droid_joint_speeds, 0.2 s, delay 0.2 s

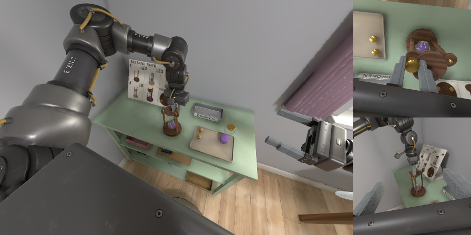R joints 33 45 -7 137 -54 10 -99, 427 -134 1184, 25 97 -7, 97 -24 8, 110. L joints 112 30 -114 108 -72 14 163, 509 224 1011, 0 0 -100, 5 100 0, 24. Torso joints 757. Camera 121 35 1450, 59 29 -75, 44 -90 0

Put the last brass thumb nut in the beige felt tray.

[-0.01, 0.01, 0.02, 0.01, 0.01, 0.01, 0.00, 0.00, 0.00, 0.00, 0.01, 0.02, 0.00, 0.00, 0.02, 1.00, 0.000]
